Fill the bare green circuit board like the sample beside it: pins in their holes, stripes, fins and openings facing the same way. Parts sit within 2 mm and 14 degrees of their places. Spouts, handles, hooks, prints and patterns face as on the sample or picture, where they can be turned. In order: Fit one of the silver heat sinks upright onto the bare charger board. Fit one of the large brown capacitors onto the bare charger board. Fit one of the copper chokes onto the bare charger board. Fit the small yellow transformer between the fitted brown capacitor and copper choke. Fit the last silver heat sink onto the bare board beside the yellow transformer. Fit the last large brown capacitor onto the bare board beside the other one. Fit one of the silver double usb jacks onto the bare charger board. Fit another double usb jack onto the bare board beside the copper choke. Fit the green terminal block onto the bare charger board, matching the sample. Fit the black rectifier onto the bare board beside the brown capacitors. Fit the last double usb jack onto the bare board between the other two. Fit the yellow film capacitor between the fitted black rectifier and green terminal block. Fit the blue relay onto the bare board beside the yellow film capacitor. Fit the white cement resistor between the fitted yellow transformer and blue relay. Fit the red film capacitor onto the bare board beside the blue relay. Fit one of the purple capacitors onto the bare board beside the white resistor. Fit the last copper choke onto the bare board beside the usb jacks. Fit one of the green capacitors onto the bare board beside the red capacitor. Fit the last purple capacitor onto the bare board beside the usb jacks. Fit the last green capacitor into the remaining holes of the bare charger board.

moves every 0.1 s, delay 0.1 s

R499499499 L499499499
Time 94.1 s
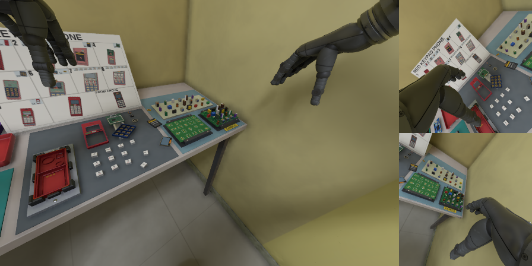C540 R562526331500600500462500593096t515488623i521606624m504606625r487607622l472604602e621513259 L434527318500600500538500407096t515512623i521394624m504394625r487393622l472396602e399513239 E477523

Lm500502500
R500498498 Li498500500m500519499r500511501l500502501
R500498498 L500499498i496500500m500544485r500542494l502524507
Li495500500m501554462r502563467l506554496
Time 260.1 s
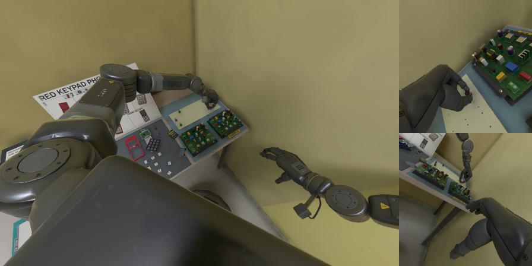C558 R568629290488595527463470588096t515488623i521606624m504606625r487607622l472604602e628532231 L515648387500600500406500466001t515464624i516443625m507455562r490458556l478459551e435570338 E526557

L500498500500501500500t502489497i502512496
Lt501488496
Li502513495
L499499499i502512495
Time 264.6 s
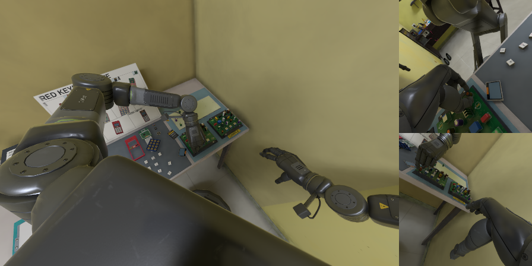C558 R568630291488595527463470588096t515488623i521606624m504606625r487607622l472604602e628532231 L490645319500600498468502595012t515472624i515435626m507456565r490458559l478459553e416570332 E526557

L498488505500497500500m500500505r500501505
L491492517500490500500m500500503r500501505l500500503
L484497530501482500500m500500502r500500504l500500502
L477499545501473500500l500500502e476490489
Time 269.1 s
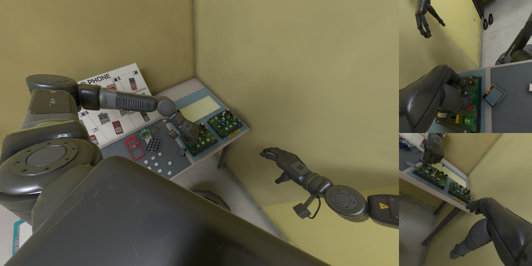C558 R568630291488595527463470588096t515488623i521606624m504606625r487607622l472604602e628532231 L486644325500600500410500544002t515466624i516444625m507455562r489458556l478458551e398564321 E526557

hold
hold
L501500499497497496500
L501500499495494492500
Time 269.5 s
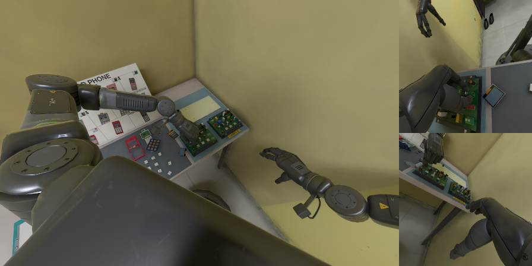C558 R568630291488595527463470588096t515488623i521606624m504606625r487607622l472604602e628532231 L486644326500600500410500544002t515466624i516444625m507455562r489458556l478458551e398564321 E526557

L499500500496494492500
L500500500498496494500
L500502500
L500503500
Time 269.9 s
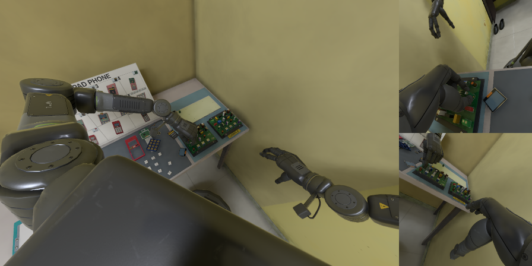C558 R568630291488595527463470588096t515488623i521606624m504606625r487607622l472604602e628532231 L487644326511599495407512536002t515466624i516444625m507455562r489458556l478458551e395565318 E526557

L501505499499500500500
L501505499
hold
L499502500t503488497i501510497r500499500
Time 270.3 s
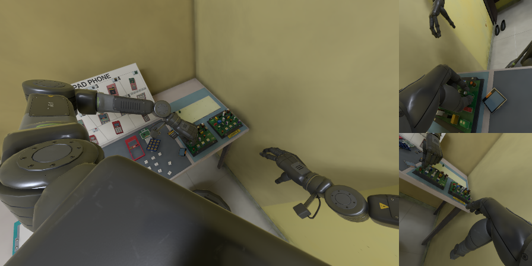C558 R568630291488595527463470588096t515488623i521606624m504606625r487607622l472604602e628532231 L487646326511599494407513536002t515466624i516444625m507455562r489458556l478458551e395566319 E526557

hold
hold
L500500500
L500498500i502512496
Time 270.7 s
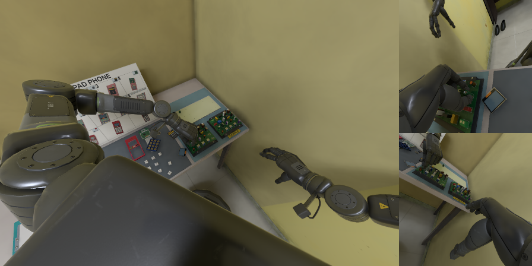C558 R568630291488595527463470588096t515488623i521606624m504606625r487607622l472604602e628532231 L487646326511599494407513536001t515465624i516443626m507455562r490457556l478458551e395566319 E526557

L500497500
L500496500t502491497i502510497
Lt501494498i501506498m500500501
Lt501495498i501505498m500500502r500500501l501501501
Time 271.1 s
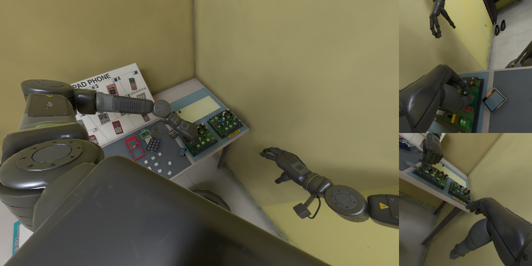C558 R568630291488595527463470588096t515488623i521606624m504606625r487607622l472604602e628532231 L487645325511599494407513536002t516466624i516443626m507455562r490457556l478458551e395566318 E526557

Lm500501503r500501502l501501502
Lr500501502
L500499500500501500500i500505499m500500502
L500499499500507500500
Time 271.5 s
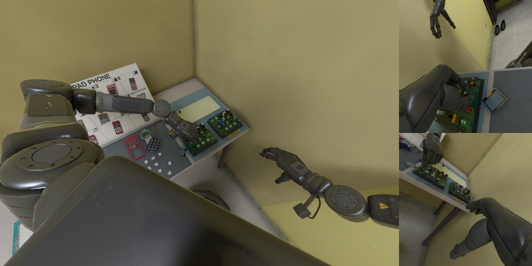C558 R568630291488595527463470588096t515488623i521606624m504606625r487607622l472604602e628532231 L487645326511599494407513536002t516466624i516443626m507456565r490458558l478459553e395566318 E526557

L500499499500512501500
L500500500499511501500
L500500500499508501500e508500507
L500501500500504501500
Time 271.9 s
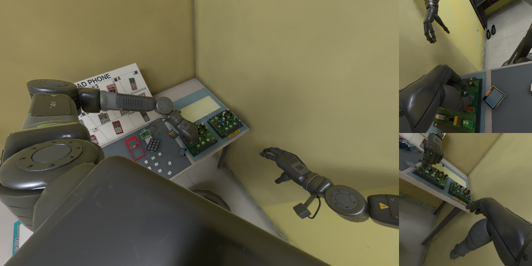C558 R568630291488595527463470588096t515488623i521606624m504606625r487607622l472604602e628532231 L487645325510599492413512548002t517466624i516443626m507456566r490458558l478459553e397567320 E526557

L500502499
L500504499t499495499i501506498r500500501l500500501
L500505499
Lt499494499
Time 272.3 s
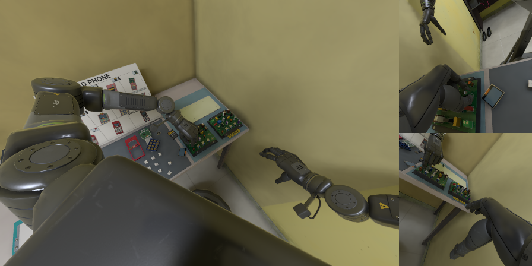C558 R568630291488595527463470588096t515488623i521606624m504606625r487607622l472604602e628532231 L487646325509599491415512551002t517466624i516443626m507455566r490458559l478459553e399567321 E526557

Lt500492498i501507498l501500500
Lt501493498i501504499
L500500500
Lt500495499
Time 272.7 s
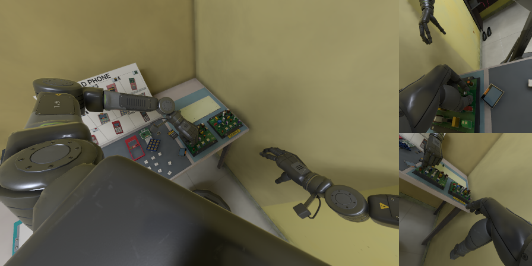C558 R568630291488595527463470588096t515488623i521606624m504606625r487607622l472604602e628532231 L487647325509599492415512551002t516466624i516443626m507455566r490458559l479459554e399567321 E526557

L500499500t500499500i500502500
L500498500t500501500i499500500
Lt500501500i500499500
Lt500502500i500498500
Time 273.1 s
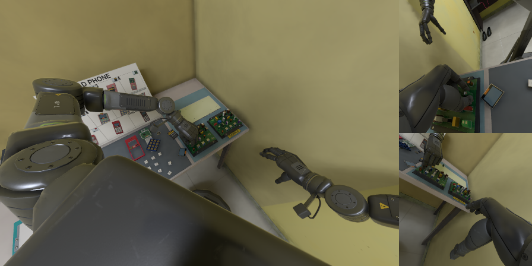C558 R568630291488595527463470588096t515488623i521606624m504606625r487607622l472604602e628532231 L486646325508599492415512551004t516468625i516443626m507455566r490458559l479459554e399567321 E526557

L500498499t500502500i500497500
L500496499t500505500i499493499m500500501r500500501l500500501
L500494500i499493499m500501503r500500502
L500492500t500502500m500501505l500500503
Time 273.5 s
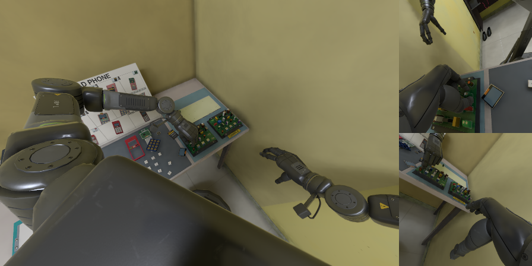C558 R568630291488595527463470588096t515488623i521606624m504606625r487607622l472604602e628532231 L486645325508599492415512551010t515472625i516438626m507456567r490458560l478459554e398567321 E526557

L499488502500498500500m499501505r500500502l500500502
L497485506500494500500r500500502
L491489516501486501500m500500502r500500502l500500502
L486495525501477502500m500500502r500500502
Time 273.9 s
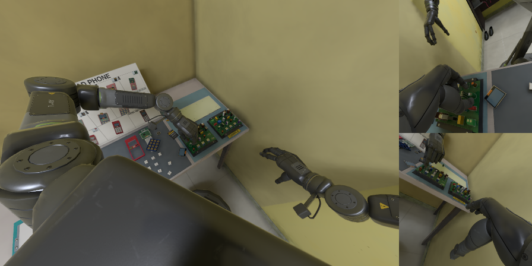C558 R568630291488595527463470588096t515488623i521606624m504606625r487607622l472604602e628532231 L486641327509599492412511547012t515473625i515434625m506457572r490458562l478459557e396565320 E526557

L482499533501469503500
L480500537502465503500r500501501l500501501
L479499540502463503500r500501501
L479499540501462503500l501501500
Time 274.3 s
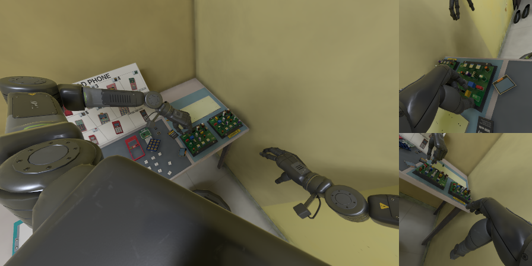C558 R568630291488595527463470588096t515488623i521606624m504606625r487607622l472604602e628532231 L478640341507600497400507506012t515473625i515434625m506457574r490458564l478460559e390560314 E526557

L479500539500464503500r500501501l501501501
L480501538500465504500
L483505534500469503500
L486509529500474502500
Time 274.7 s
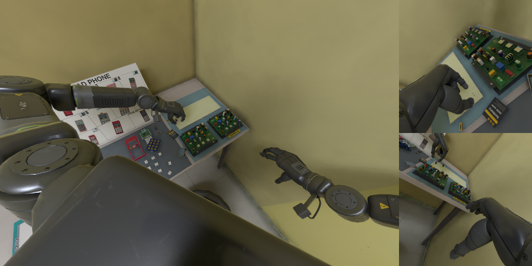C558 R568630291488595527463470588096t515488623i521606624m504606625r487607622l472604602e628532231 L469641358502600500412502453012t515473625i515434625m506457574r490460566l479461560e387558311 E526557

L491510518500483502500
L496506508500492501500
hold
L500500500
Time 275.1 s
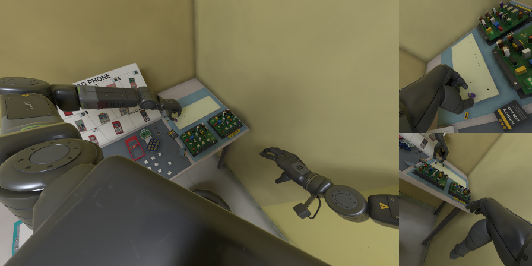C558 R568630291488595527463470588096t515488623i521606624m504606625r487607622l472604602e628532231 L464645367500600500428500431012t515473625i515434625m506457574r490460566l479461560e388560313 E526557

hold
hold
L501506499t500497500i500502500
L501511499500499500500t499494500i500505500
L501510500
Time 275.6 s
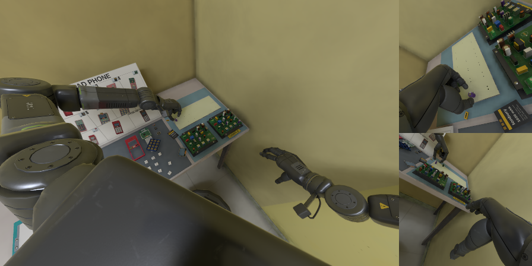C558 R568630291488595527463470588096t515488623i521606624m504606625r487607622l472604602e628532231 L465646367500600500428500431012t515472625i515434625m506457574r490460566l479461560e389561313 E526557

L501506500t500494500i501505500
Lt500495500i500505500
Lt500500499i500505500
Lt500500499i500505500
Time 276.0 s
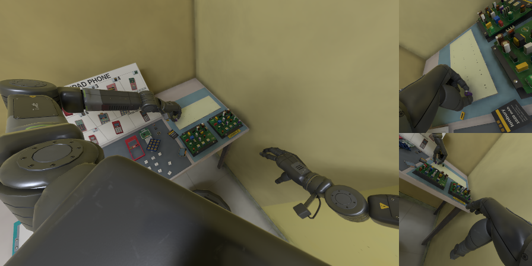C558 R568630291488595527463470588096t515488623i521606624m504606625r487607622l472604602e628532231 L465649367500600500428500430003t515466625i516441626m506457574r490460566l479461560e390562314 E526557

Lt501493498i501504499
Lt502483495i502512495m500500498r500500498l500499498
L500499499t503475491i504519491m500500497r500500497l501500497
Lt503473490i504522490m500500497r500500497l501500497
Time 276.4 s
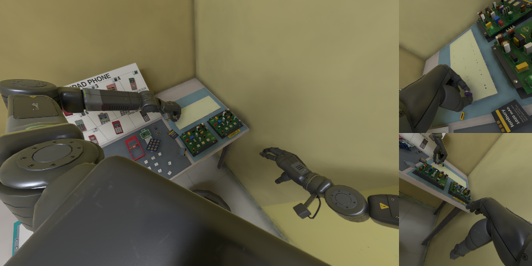C558 R568630291488595527463470588096t515488623i521606624m504606625r487607622l472604602e628532231 L465649367500600500428500430000t515465624i516443625m506457573r490460564l479461559e390562314 E526557

Lm500500497r500500497l501500497
L502498499i501522489m500500497r500500497
L501497500t502479492i502519491m500500497r500500497l500500498
L500496501t503481493i503517493m500500497r500500497l500500498
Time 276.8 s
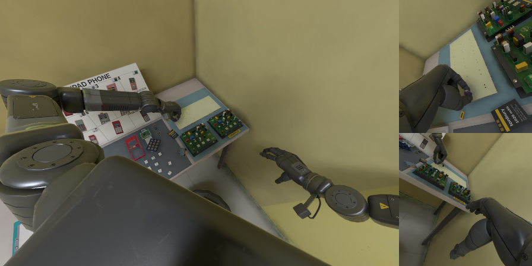C558 R568630291488595527463470588096t515488623i521606624m504606625r487607622l472604602e628532231 L465649367500600500428500430000t514464624i516443625m506457569r490460561l479461555e390562314 E526557

L500495501t503479492i503519492m500500497l500499498
L501495500t503476490i503521490m500500497r500499498l500499498
Lt503475490i504522490m500500497l500499498
L500495501t504475490m500499498r500499499
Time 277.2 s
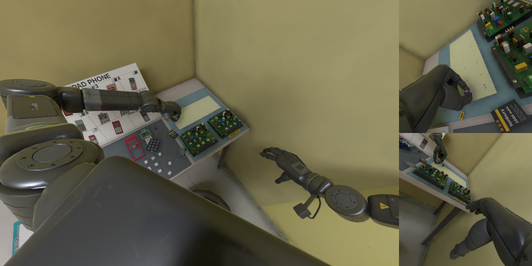C558 R568630290488595527463470588096t515488623i521606624m504606625r487607622l472604602e628532231 L465649366500600500428500430000t514464624i516443625m506457566r490460558l479460553e389562313 E526557

Lm500499498r500499499l500499499
hold
L499497499503500496500
L497498498506500492500r499499499
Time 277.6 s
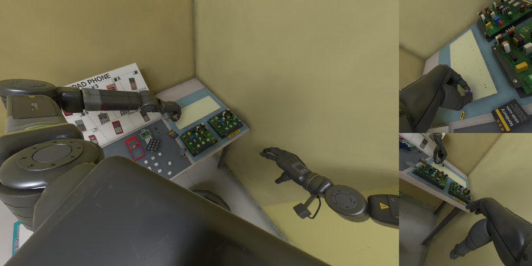C558 R568630290488595527463470588096t515488623i521606624m504606625r487607622l472604602e628532231 L465649367501600500428501430000t516464625i518444625m506456563r490458557l478459551e389562313 E526557

L496497497507500490500
L496497497507500490500
L497497498505500494500
L498497498t503477490i502524488m500499500r500499500
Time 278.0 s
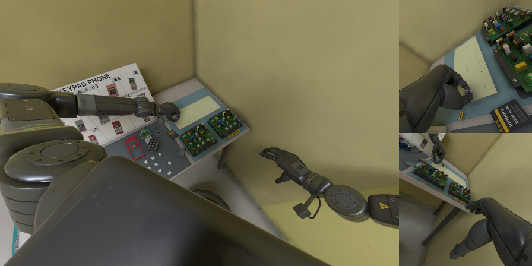C558 R568630291488595527463470588096t515488623i521606624m504606625r487607622l472604602e628532231 L464649366514599509430516431000t515463624i518442626m506456563r490458556l478459551e386562309 E526557

hold
hold
L501498501497500505500
L503498502493500510500
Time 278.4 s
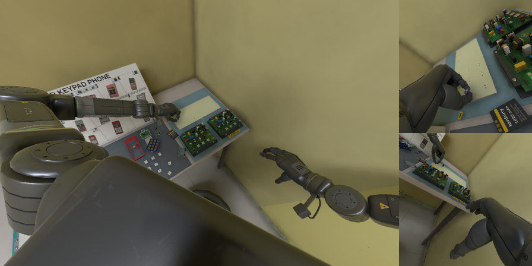C558 R568630290488595527463470588096t515488623i521606624m504606625r487607622l472604602e628532231 L464649366516598511430519431000t516463624i518442626m506455563r490457556l478459551e385563308 E526557

L503498502493500511500
L503499502494500509500
L502499501496500505500t504476490i502523489
hold
